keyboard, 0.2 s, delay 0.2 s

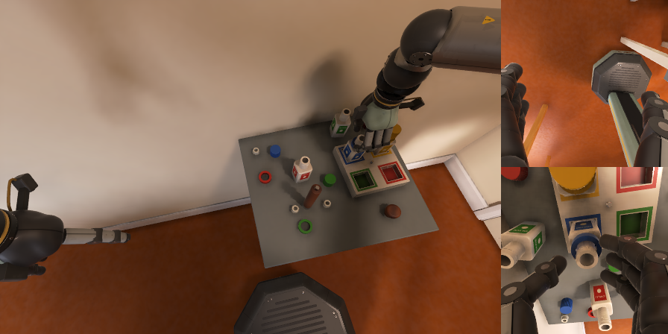R 269 572 342, 1 100 -2, 18 -2 -98, 44, tips 0 -30 145, 23 25 145, 0 32 147, -23 25 146. L -333 430 45, 0 100 0, 98 0 22, 126, tips 0 76 145, 23 -74 147, 0 -74 147, -23 -74 147. Base. Camera 707, -5 91 41, 100 6 0

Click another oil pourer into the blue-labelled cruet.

R> a52 f7 w5 i1 x5 ring 0 1 0 L> a1
